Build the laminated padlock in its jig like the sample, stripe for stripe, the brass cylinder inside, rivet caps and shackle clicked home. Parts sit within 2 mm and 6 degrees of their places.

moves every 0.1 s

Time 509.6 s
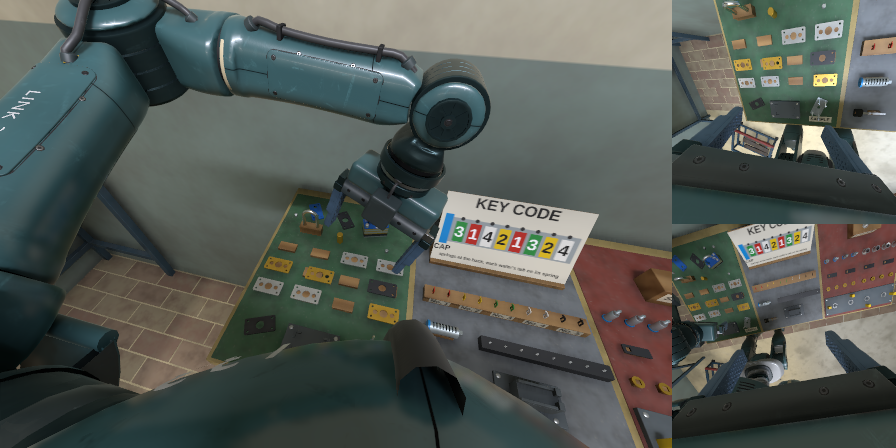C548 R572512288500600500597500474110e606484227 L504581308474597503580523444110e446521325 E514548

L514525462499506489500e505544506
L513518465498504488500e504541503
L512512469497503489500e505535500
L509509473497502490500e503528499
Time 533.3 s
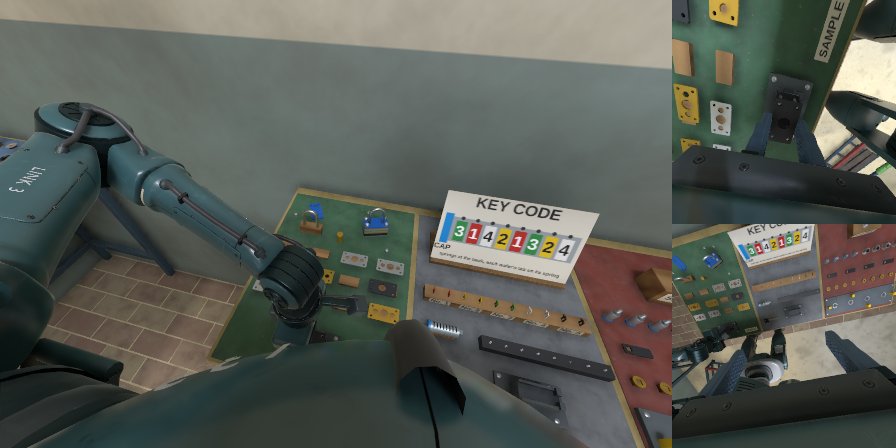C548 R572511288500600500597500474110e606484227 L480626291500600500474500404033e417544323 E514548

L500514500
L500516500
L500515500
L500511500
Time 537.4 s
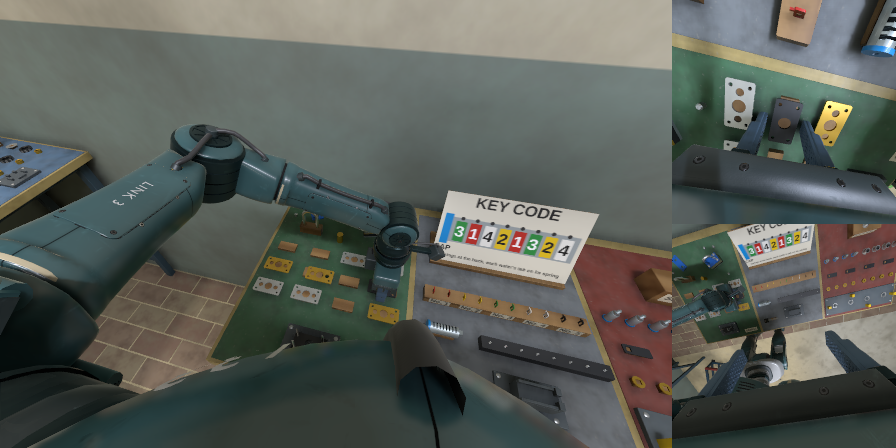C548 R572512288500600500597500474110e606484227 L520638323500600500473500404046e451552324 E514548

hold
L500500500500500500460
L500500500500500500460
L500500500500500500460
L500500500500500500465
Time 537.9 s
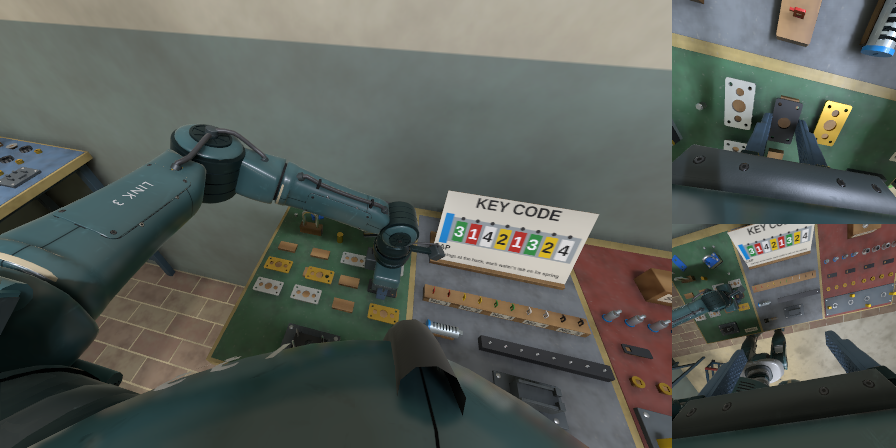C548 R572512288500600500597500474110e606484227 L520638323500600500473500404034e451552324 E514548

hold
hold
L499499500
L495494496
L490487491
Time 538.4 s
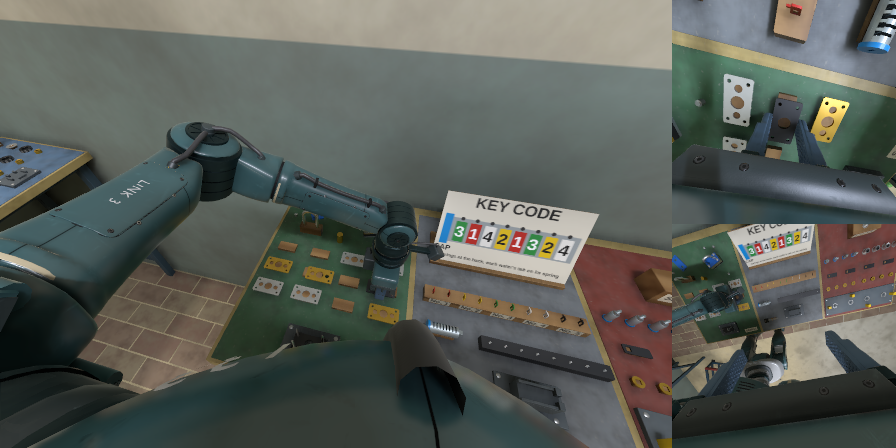C548 R572512288500600500597500474110e606484227 L518636321500600500473500404033e450551324 E514548

L480483483
L471482477
L465481473
L464481471e470485501
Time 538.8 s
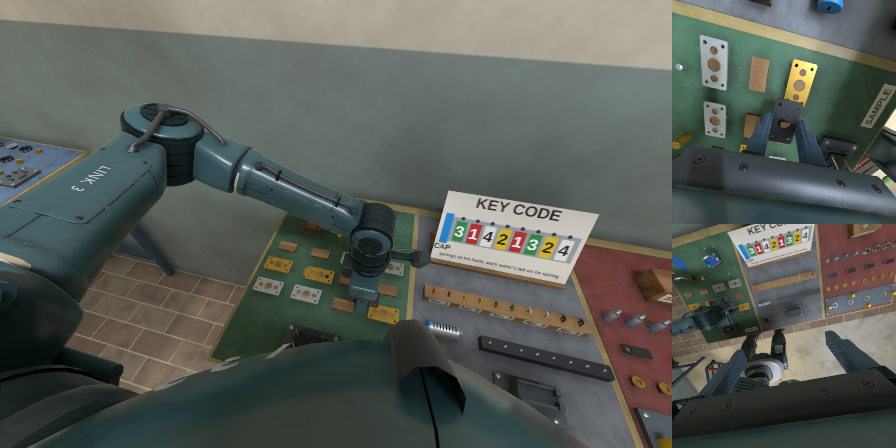C548 R572512288500600500597500474110e606484227 L506628312500600500473501404033e439546326 E514548

L463482470e470486499
L462484469e469487498
L462491469
L462497469
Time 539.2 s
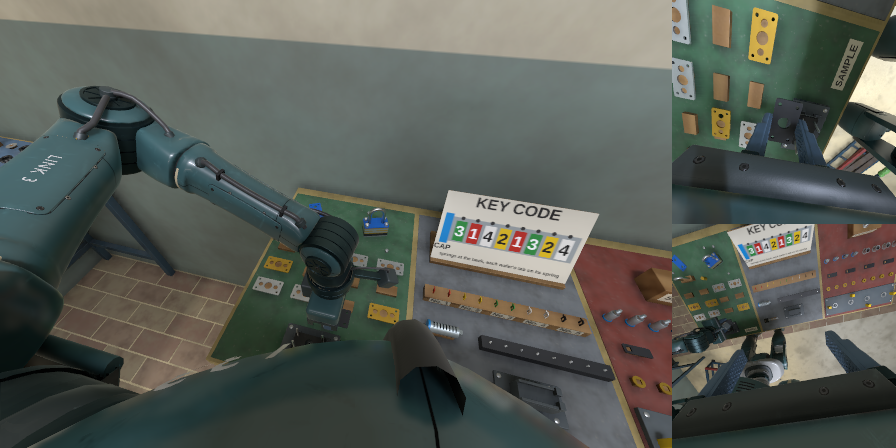C548 R572512288500600500597500474110e606484227 L492622300500600500473500404033e426541326 E514548

L466501472
L473504477
L484504487
hold
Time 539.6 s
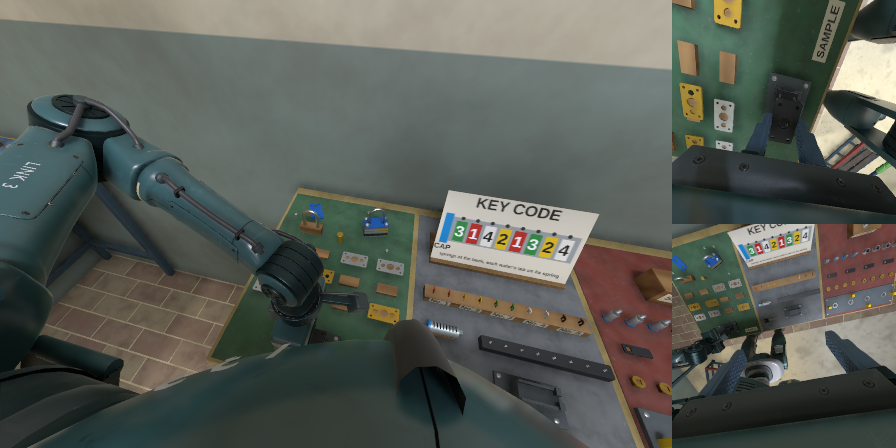C548 R572511288500600500597500474110e606484227 L480623291500600500474500404033e418542323 E514548

hold
hold
hold
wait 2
L500503501
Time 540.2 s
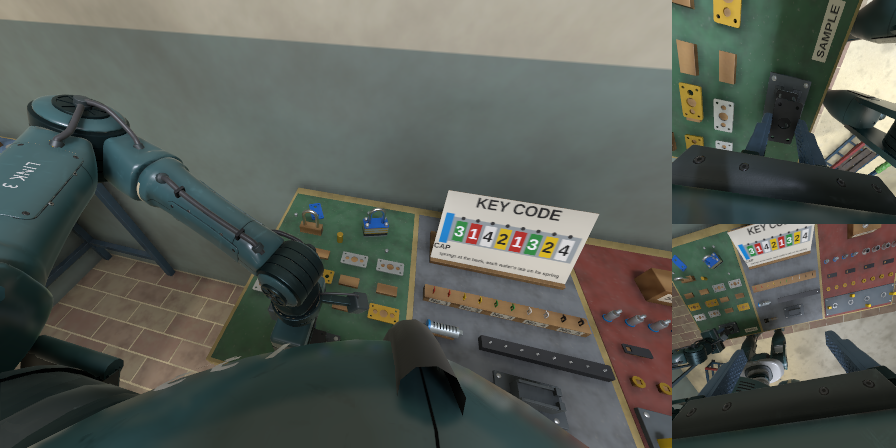C548 R572511288500600500597500474110e606484227 L480623291500600500473500404033e418542323 E514548

L500506501
L500507501
L500507500
L500510500
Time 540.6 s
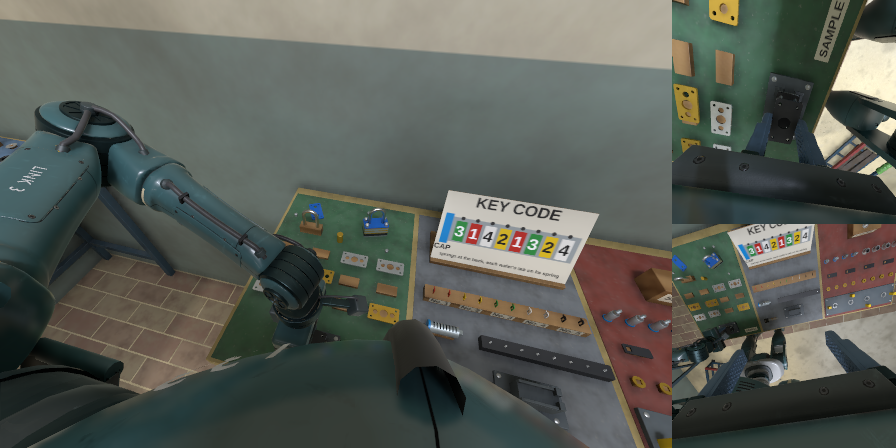C548 R572511288500600500597500474110e606484227 L480626291500600500473500404033e418544323 E514548

L500514500
L500517500
L500517500
L500511500
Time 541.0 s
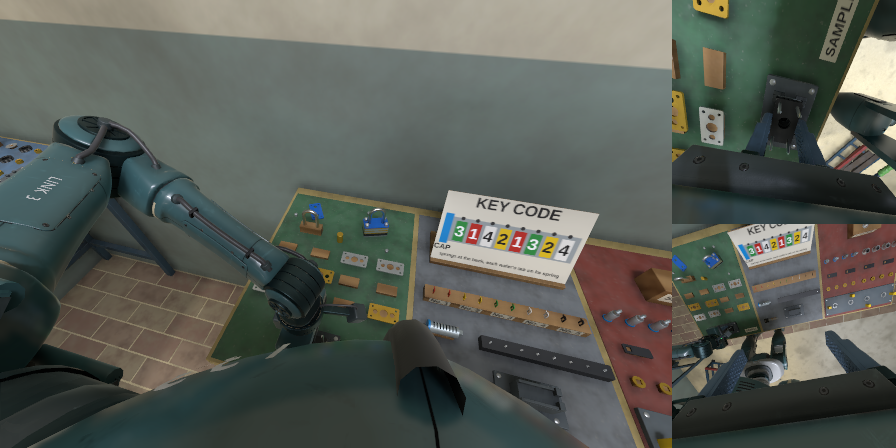C548 R572511288500600500597500474110e606484227 L480633291500600500473500404033e419548323 E514548

hold
hold
L500501500500500500513
hold
hold
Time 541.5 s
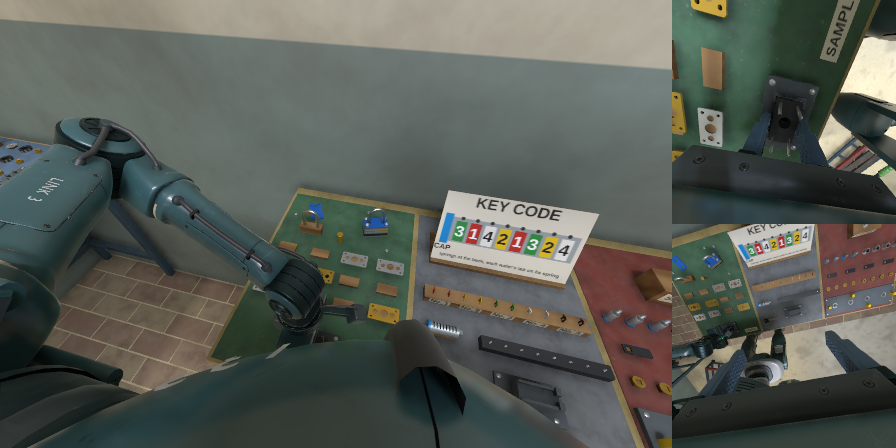C548 R572511288500600500597500474110e606484227 L480633291500600500473500404037e419549323 E514548

hold
L500493500e501493501
L500482501e500486501
L506473503e501481503
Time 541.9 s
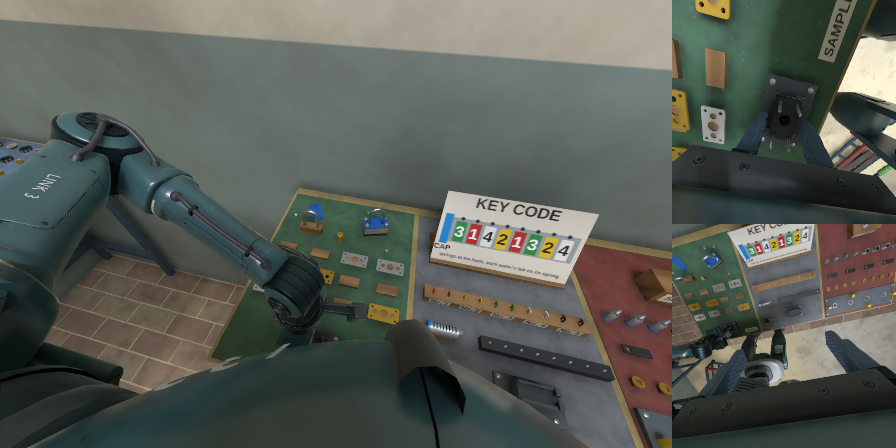C548 R572512288500600500597500474110e606484227 L481631291500600500473500404046e419547323 E514548

L515467506
L526471510
L536483515
L542498518
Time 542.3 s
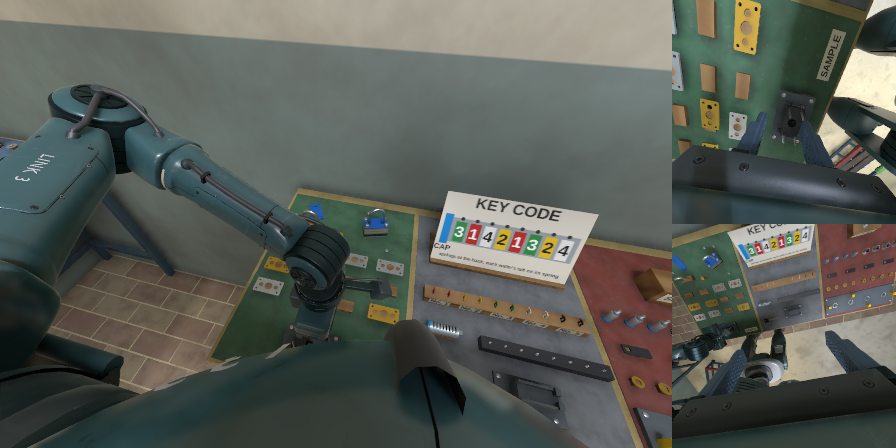C548 R572512288500600500597500474110e606484227 L488620295500600500473500404046e426540326 E514548

L543508519
L543514518
L542516517
L539516516
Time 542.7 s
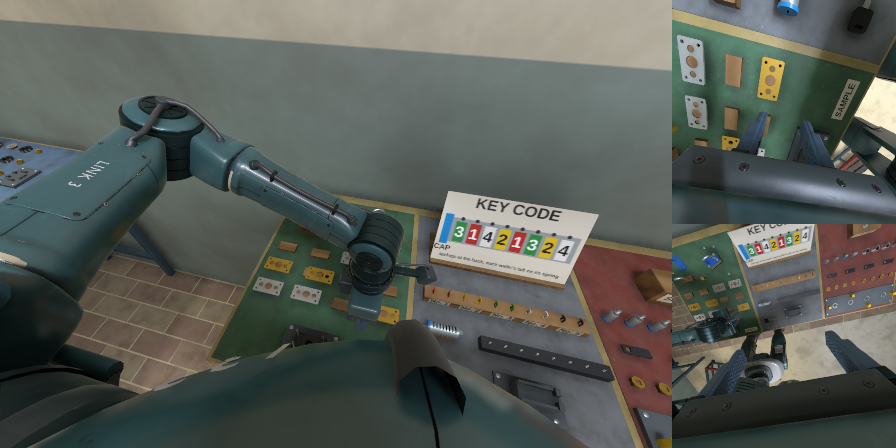C548 R572512288500600500597500474110e606484227 L509625303499600500473499404046e442545326 E514548

L533513514e529508497
L523509510e521505497
L510504505e508501499
hold
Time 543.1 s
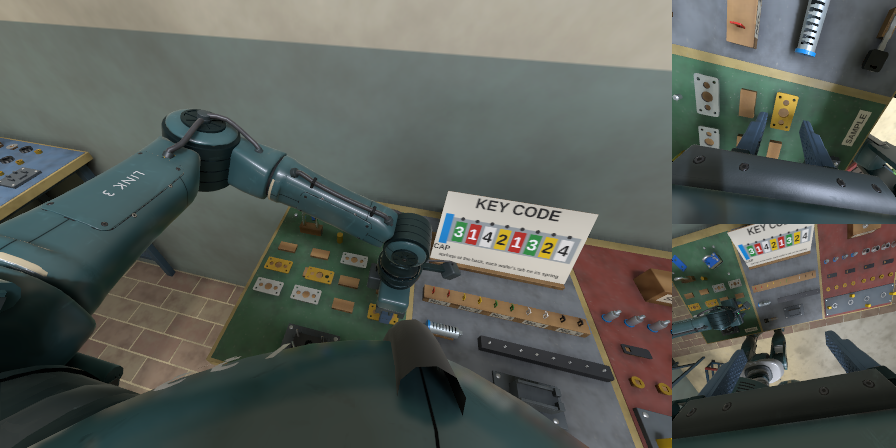C548 R572512288500600500597500474110e606484227 L519629307499600500473499404046e451547325 E514548

hold
hold
hold
L500507500
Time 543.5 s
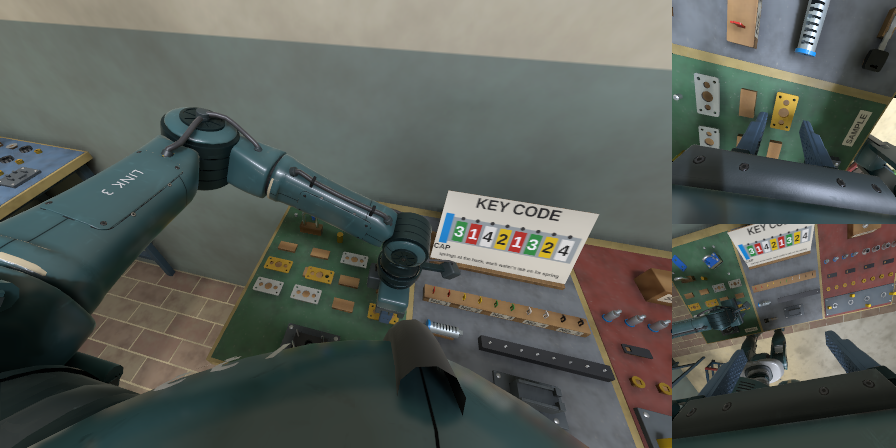C548 R572512288500600500597500474110e606484227 L519628307500600500473500404046e451547325 E514548

L499514500
L499518500
L499517501
L500513500
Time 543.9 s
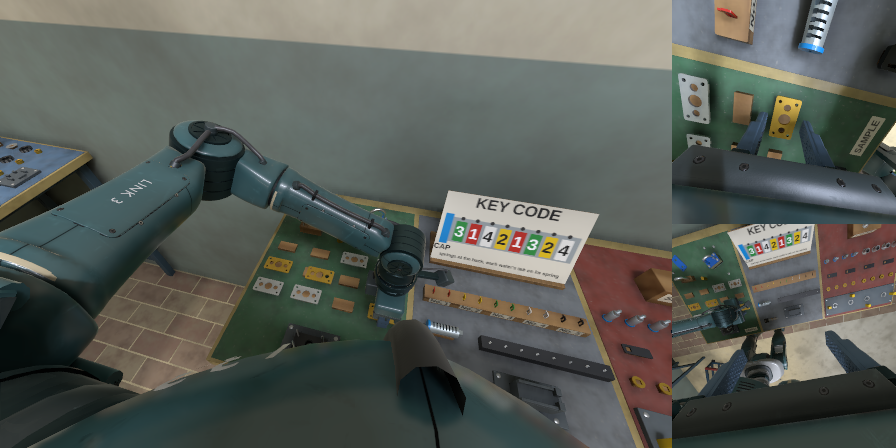C548 R572512288500600500597500474110e606484227 L519635308500600500473500404046e451551324 E514548

L500509500
L500504500
hold
L500500500
hold
L500500500500500500460
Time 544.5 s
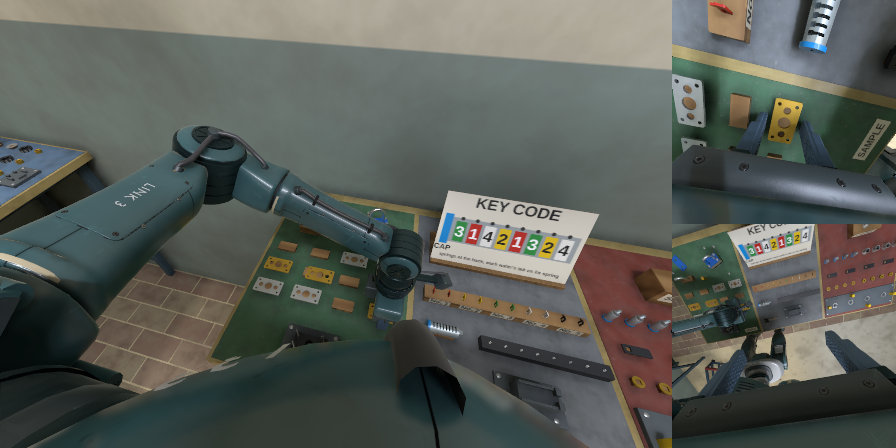C548 R572512288500600500597500474110e606484227 L519637307500600500473500404046e452552324 E514548

L500500500500500500460
L500500500500500500460
L500500500500500500463
hold
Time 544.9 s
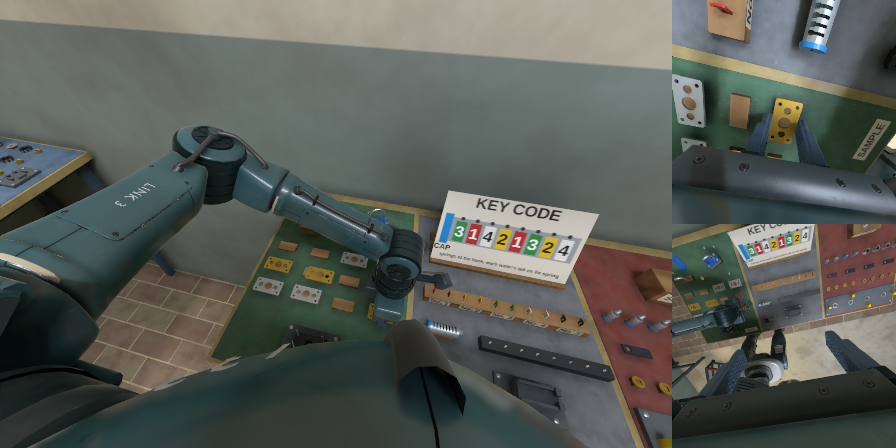C548 R572512288500600500597500474110e606484227 L519637307500600500473500404034e452552324 E514548

hold
L499499500
L494493498
L488485494
L476479489
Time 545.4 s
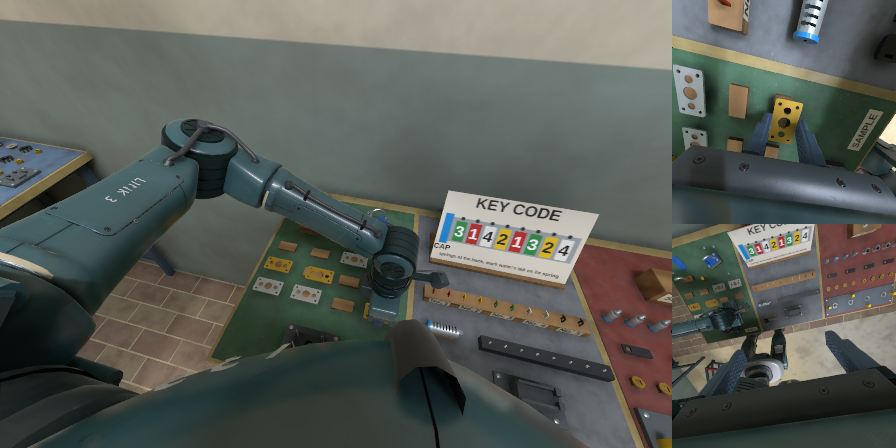C548 R572512288500600500597500474110e606484227 L515633306500600500473500404033e449550325 E514548

L466476485
L459476483e465481503
L457477481e463481501
L454485480e461486498
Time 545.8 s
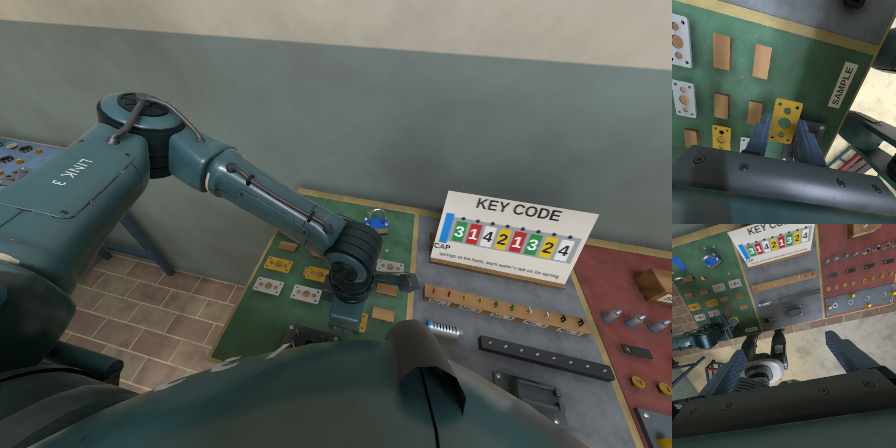C548 R572512288500600500597500474110e606484227 L500624300501600500473500404033e435543326 E514548

L453493480
L458500482
L466504485
L480504491
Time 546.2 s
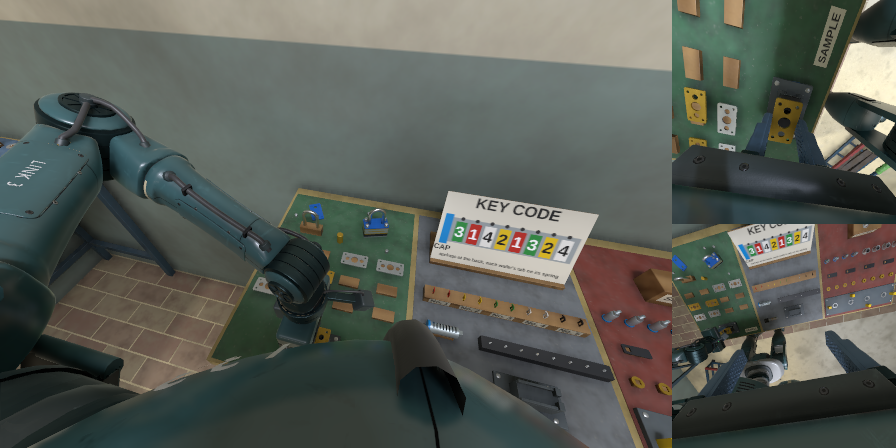C548 R572512288500600500597500474110e607484227 L481624291500600500473500404033e419542324 E514548

hold
hold
hold
hold
hold
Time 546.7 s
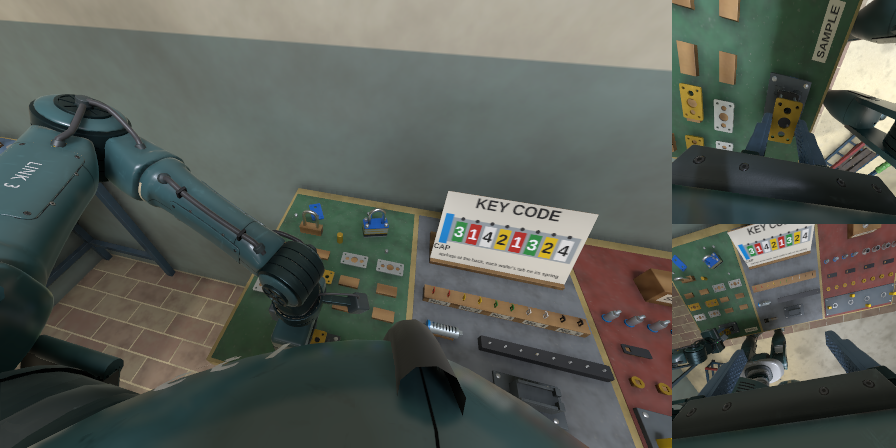C548 R572512288500600500597500474110e606484227 L481624291500600500473500404033e418542324 E514548

hold
L500503500
L499506501
L499507501
L499507500
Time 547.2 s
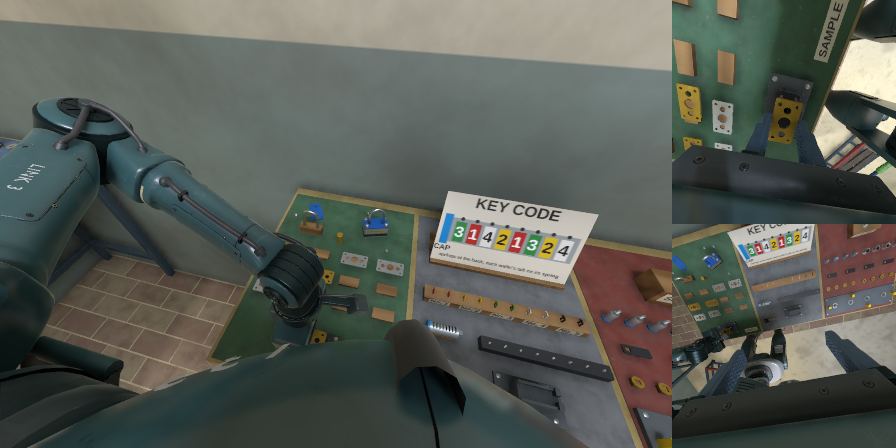C548 R572512288500600500597500474110e606484227 L480626292500600500473500404033e418543323 E514548

L500510500
L500514500
L500516500
L500514500
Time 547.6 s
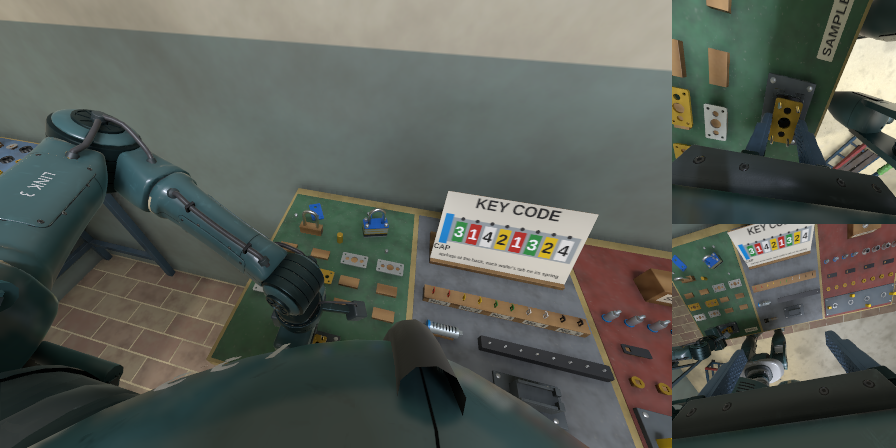C548 R572512288500600500597500474110e606484227 L480631291500600500473500404033e419547323 E514548

L500508500
hold
hold
L500501501500500500513
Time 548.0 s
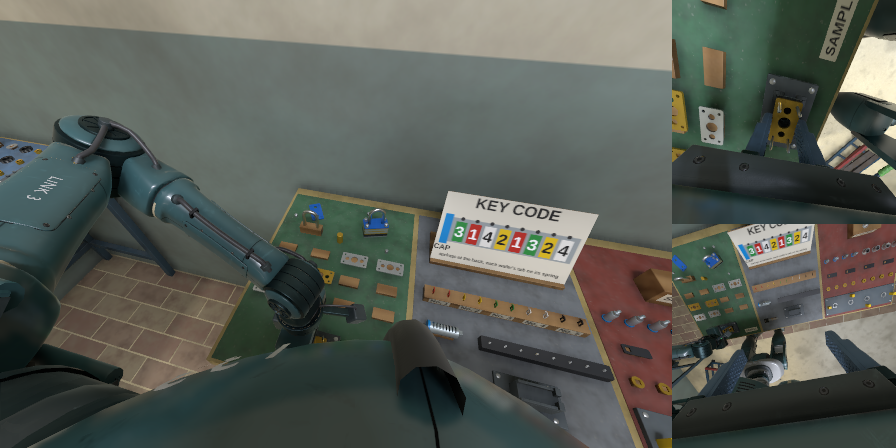C548 R572512288500600500597500474110e606484227 L480633291500600500473500404033e419548323 E514548

hold
L500501500
hold
L500494500
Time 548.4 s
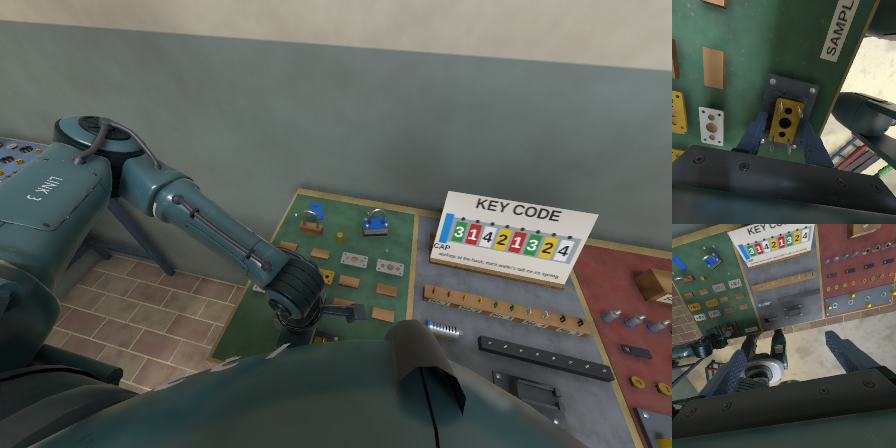C548 R572512288500600500597500474110e606484227 L480633292500600500473500404046e419548323 E514548

L500484501
L499474506e495478501
L498468514
L497472526
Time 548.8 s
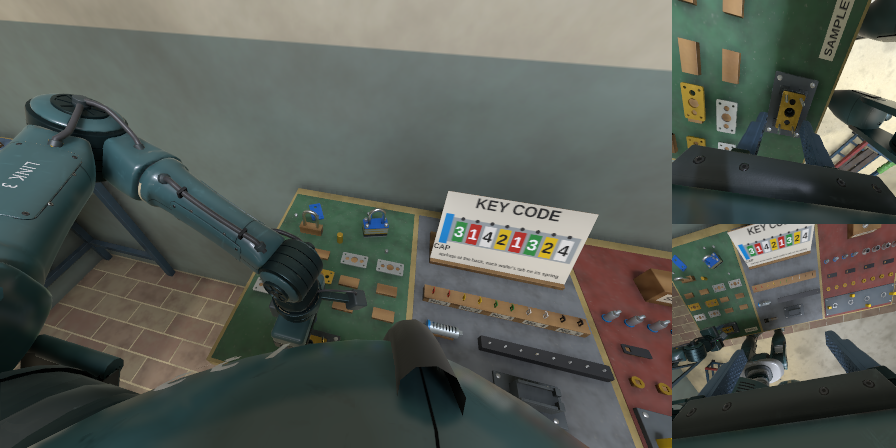C548 R572512288500600500597500474110e606484227 L480624295500600500473500404046e416540323 E514548

L495484536
L495500541
L495515541
L495523535
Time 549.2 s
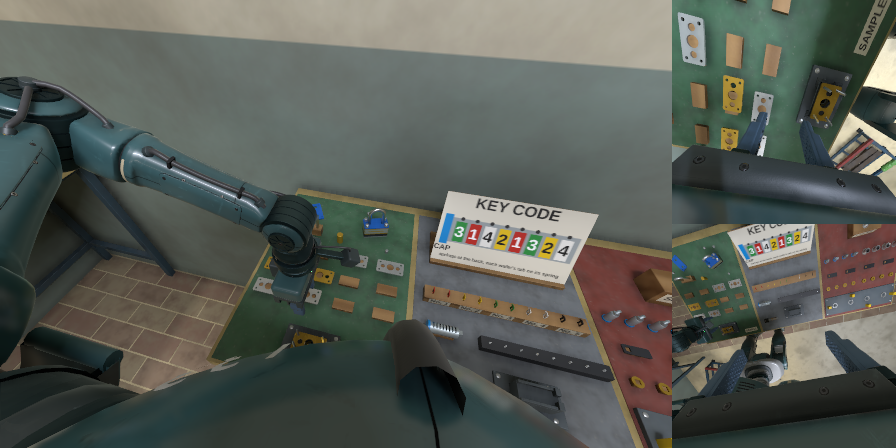C548 R572512288500600500597500474110e606484227 L478622311500600499473499404046e410537321 E514548

L496522529
L498515520
L499507509
hold
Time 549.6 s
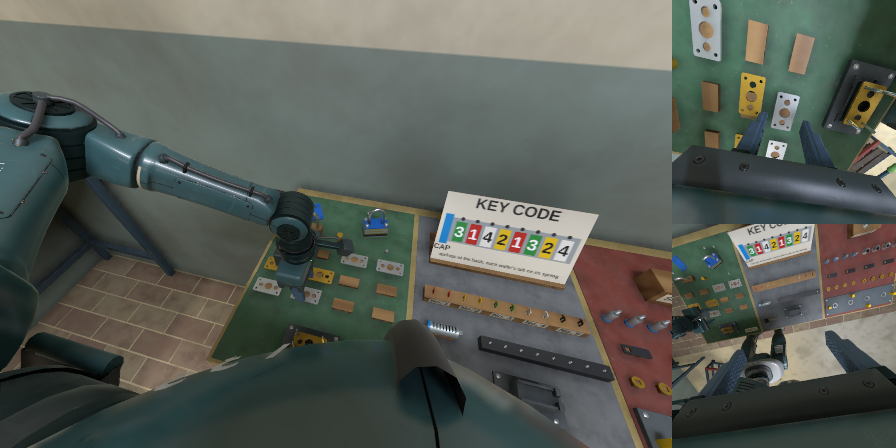C548 R572512288500600500597500474110e606484227 L477629319500600499473499404046e410540321 E514548

hold
hold
hold
L500506499
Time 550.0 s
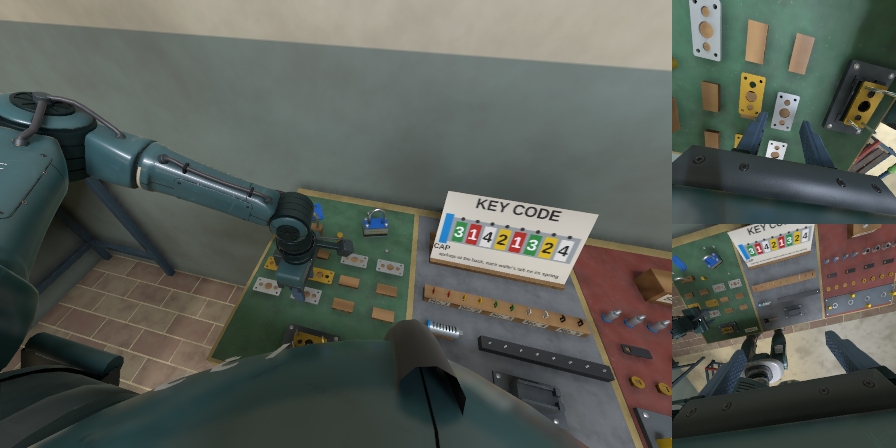C548 R572512288500600500597500474110e606484227 L477629319500600500473500404046e410540321 E514548

L500513499
L500517499
L500516500e506505502
L500513500e503505501
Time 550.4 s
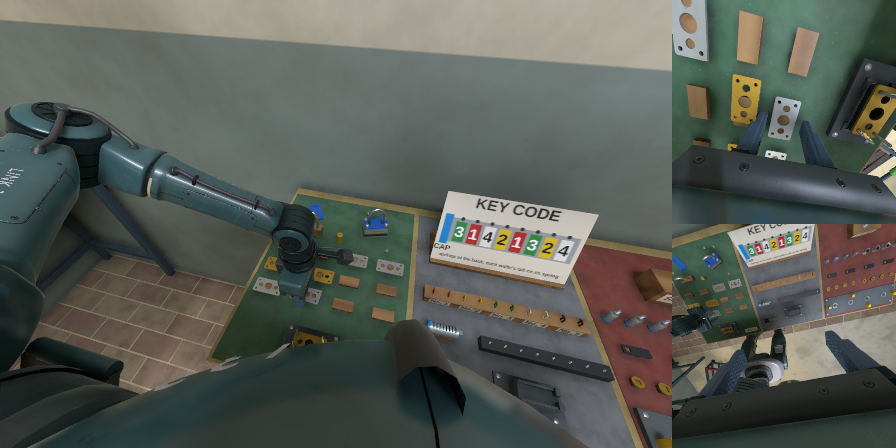C548 R572512288500600500597500474110e606484227 L477635319500600500473499404046e412543321 E514548

L500508500e501505500
Le500502500
L500501500
hold
hold
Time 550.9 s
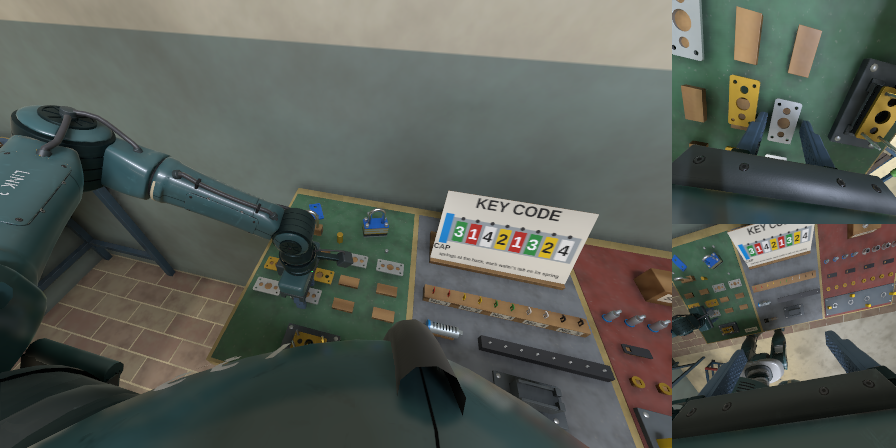C548 R572512288500600500597500474110e606484227 L477637319500600500473500404046e412544321 E514548

L500500500500500500460
L500500500500500500460
L500500500500500500460
hold
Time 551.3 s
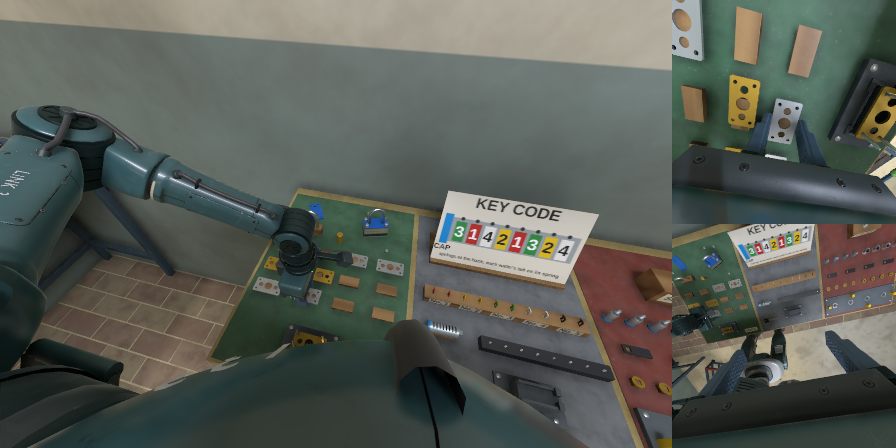C548 R572512288500600500597500474110e606484227 L477637319500600500473500404034e412544321 E514548

hold
hold
L500496497
L501487493
L502478485
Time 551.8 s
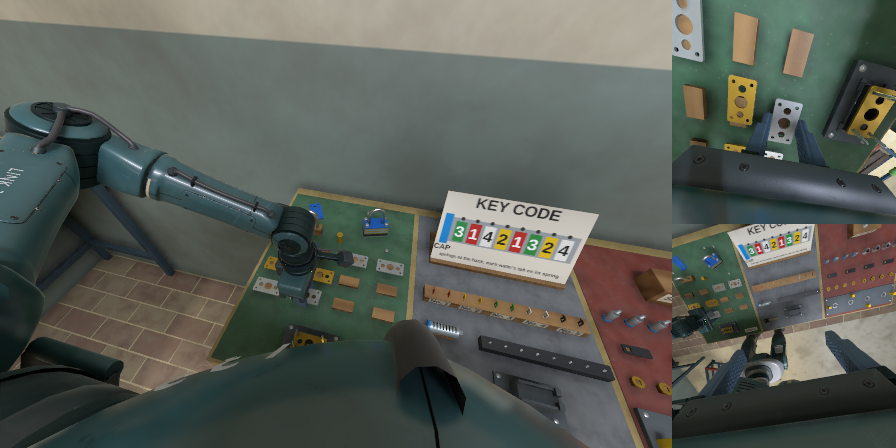C548 R572512288500600500597500474110e606484227 L477634317500600500473500404033e412543321 E514548

L504470474
L505471464
L506478457e508492504
L506488456500500500500e515500505
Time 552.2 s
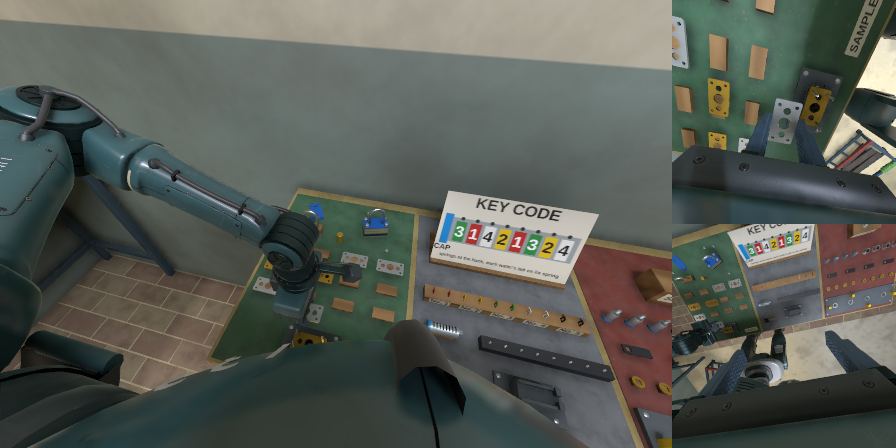C548 R572512288500600500597500474110e606484227 L479623301500600500473500404033e412539322 E514548

L505498460e517506506
L504503471
L502503486
hold
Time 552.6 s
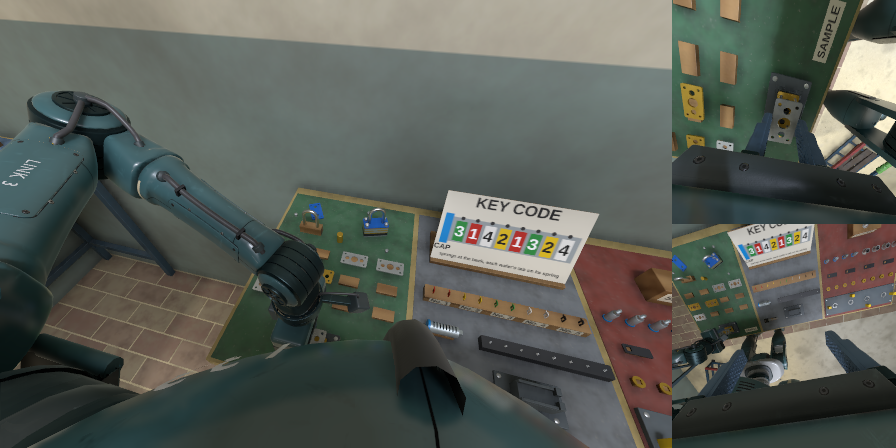C548 R572511288500600500597500474110e606484227 L481623291500600500473500404033e418541324 E514548

hold
hold
L500500500
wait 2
L500503500
L500506500
L500507500
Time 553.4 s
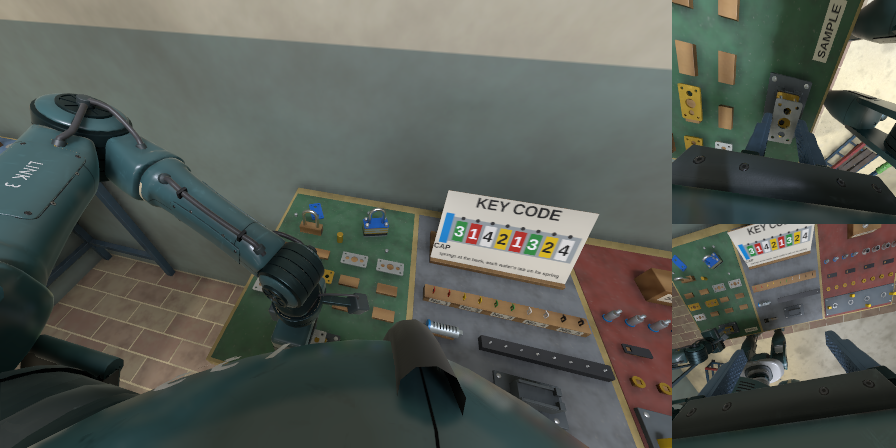C548 R572511288500600500597500474110e606484227 L481624291500600500473500404033e418542324 E514548

L500507501
L500510500
L500514500
L500514500
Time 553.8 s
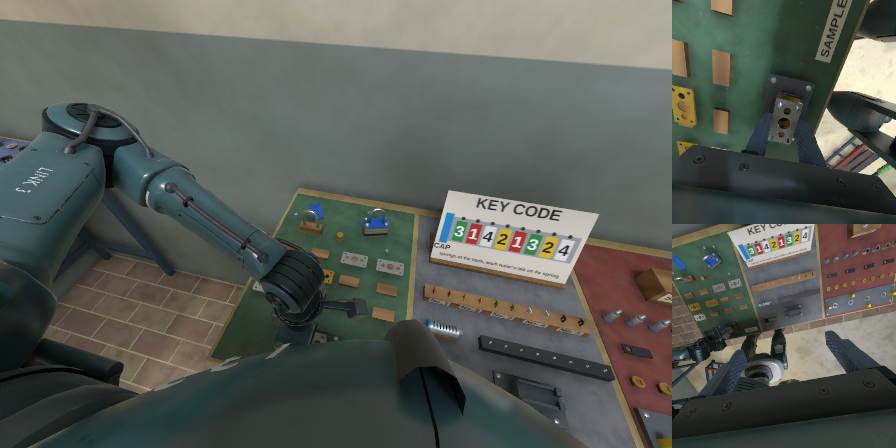C548 R572511288500600500597500474110e606484227 L481629291500600500473500404033e419545324 E514548

L500511500
L500506500
L500502500
hold
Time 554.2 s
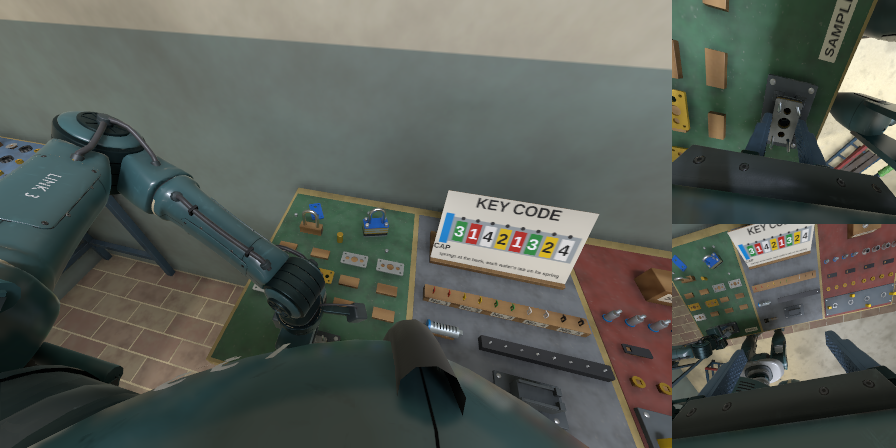C548 R572511288500600500597500474110e606484227 L480632291500600500473500404033e419547323 E514548

hold
L500500500500501500513
hold
L500500500500500500500
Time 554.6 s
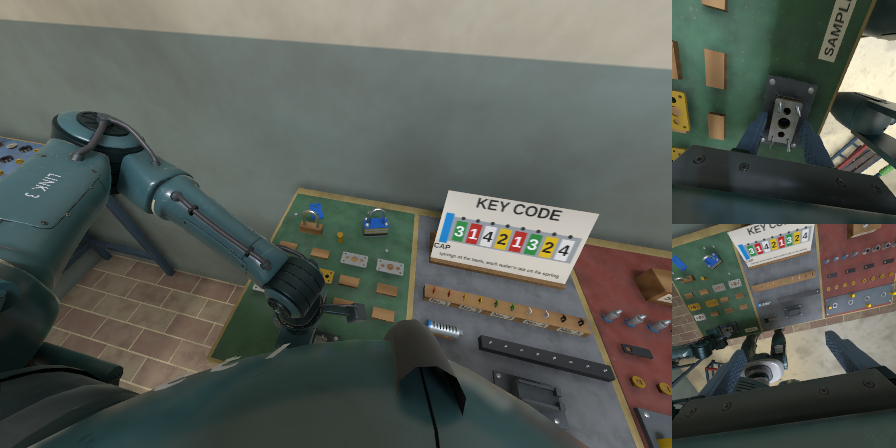C548 R572511288500600500597500474110e606484227 L480632291500600500473500404046e419547323 E514548

hold
L501493501
L502480502
L508471508
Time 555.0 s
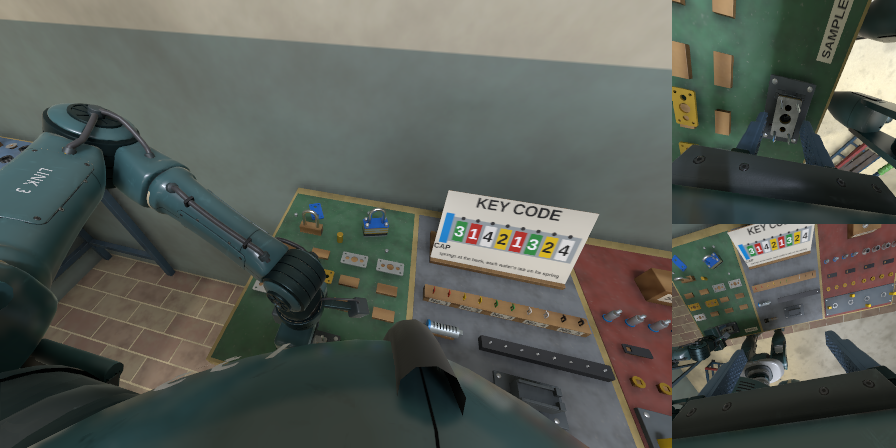C548 R572511288500600500597500474110e606484227 L481626292500600500473500404046e419545324 E514548

L519470519
L530478529
L537491536e526491506
L539502538e529497506
